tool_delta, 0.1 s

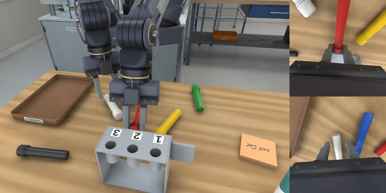R -123 352 523, 5 99 -11, 91 0 42, 42. L -32 348 355, -5 95 -30, 99 0 -15, 26. Camera 389, -1 58 82, 100 2 0

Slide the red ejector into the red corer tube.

R490522484498504510500 L481522464503492484474
